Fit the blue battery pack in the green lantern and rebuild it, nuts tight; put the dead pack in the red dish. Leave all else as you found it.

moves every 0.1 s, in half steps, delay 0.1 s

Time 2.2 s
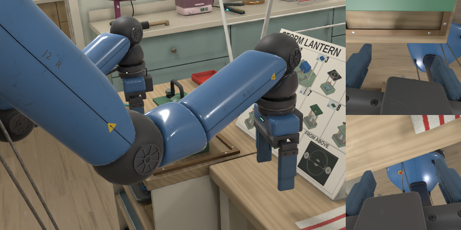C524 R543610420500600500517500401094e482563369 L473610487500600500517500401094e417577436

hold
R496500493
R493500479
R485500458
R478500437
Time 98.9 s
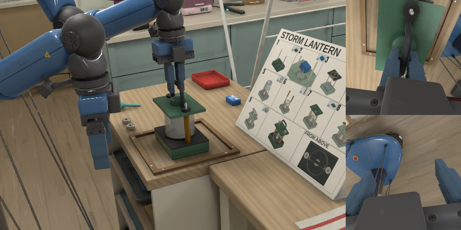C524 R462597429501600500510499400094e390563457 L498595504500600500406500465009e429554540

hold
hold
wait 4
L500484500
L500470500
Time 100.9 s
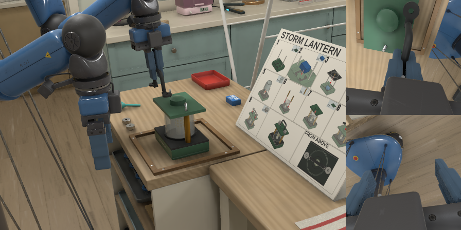C524 R462597428501600500510500400094e391563457 L481588511508600496406506465008e413561548

L438548559504500509500
L455558565507500514500
L464562568
L469564572502500503500
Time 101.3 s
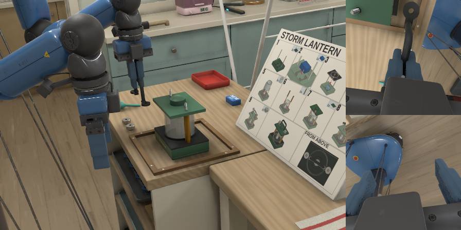C524 R462597428501600500510500400094e390563457 L470600525500600500406500465008e400564556

L480564577
L489564580
L497560577
L500554570
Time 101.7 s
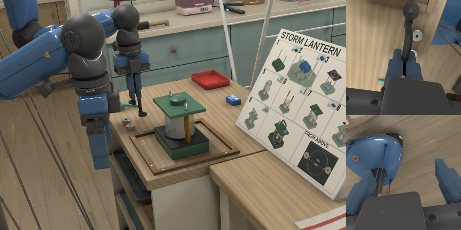C524 R462597429501600500510499400094e390563457 L467614542500600499406499465008e390564560

L503540551
L503524532
L500510514
L501502504
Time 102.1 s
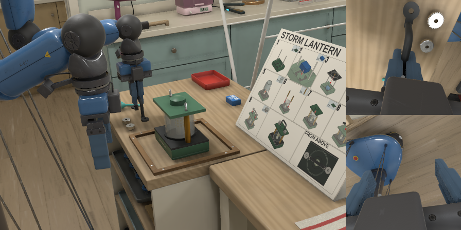C524 R462597428501600500510499400094e390563457 L467621550500600500406500465008e388564560

hold
hold
L500506500
L502516499
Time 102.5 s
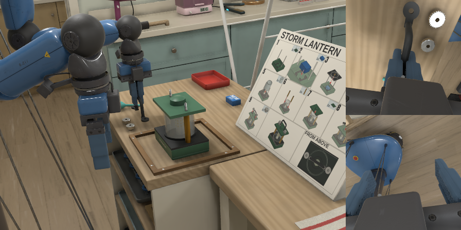C524 R462597429501600500510499400094e390563457 L467621550500600500406500465008e388564560

L500522500
L500520500
L500516500
L500510500500500500519
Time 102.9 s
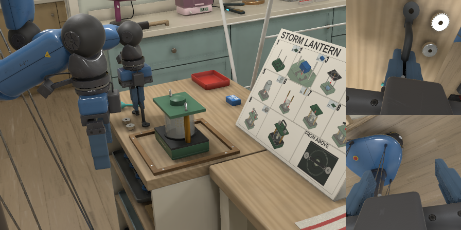C524 R462597428501600500510499400094e390563457 L467626550500600500406500465008e388564560

hold
L500500500
hold
hold
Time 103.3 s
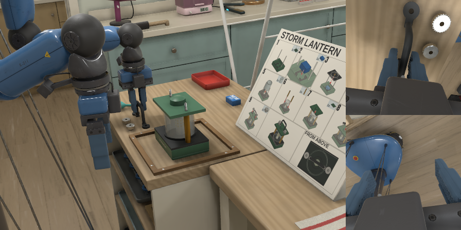C524 R462597428501600500510499400094e390563457 L467626550500600500406500465027e388564560

hold
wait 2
L500492500
L500482500
L500466500
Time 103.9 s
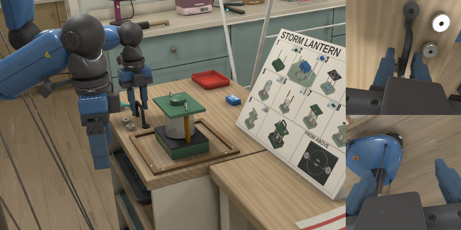C524 R462597429501600500510499400094e390563457 L467624550500600500406500465027e388564560

L502450496
L514436481
L527430462500500500532
L540436441
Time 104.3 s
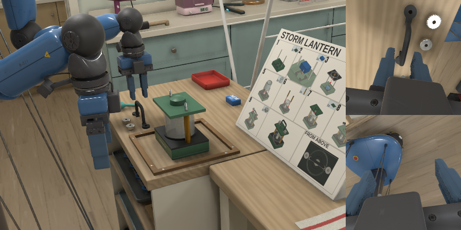C524 R462597429501600500510499400094e390563457 L470611546500600500406500465027e393564560

L549448430
L553452425
L553452425
L553452425
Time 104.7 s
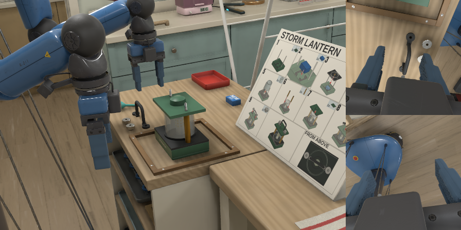C524 R462597428501600500510499400094e390563457 L482600530500600500406500465059e409562554

L553458425
L553476425
L550496427
L536506446
